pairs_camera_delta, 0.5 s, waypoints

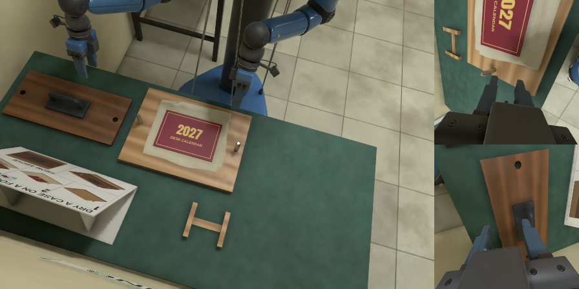R -423 -249 1005, -15 61 78, -24 74 -63, 54. L 65 -138 1019, -22 80 55, 18 -52 83, 32. Base. Camera 1006, 8 -39 -92

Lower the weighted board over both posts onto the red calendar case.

R: position x=-78 y=+53 z=-16 rotation rx=+2.5 ry=+0.8 rz=+0.3 grip=+4 | L: position x=+108 y=+19 z=-32 rotation rx=+9.4 ry=+3.3 rz=-0.8 grip=-3 | base forward=+0 left=+0 turn_left=+0.0
